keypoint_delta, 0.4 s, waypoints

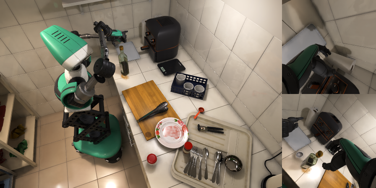R -196 774 1142, 10 99 8, 77 -13 62, 56, tips 15 11 125, 21 83 125, 4 83 125, -12 83 122, -28 85 109. L -180 921 1502, 84 0 55, 33 -80 -50, 56, tips 15 -11 124, 24 -83 125, 6 -82 125, -10 -41 66, -21 -39 59. Base. Camera 1123, -3 77 63, 100 4 0

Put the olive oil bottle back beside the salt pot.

R514487404496501497503500502t500500500m500501500r500500500l500500500 L500500499502496498499503503t500500500i500500500m500501500r500500500l500500499 B500500500
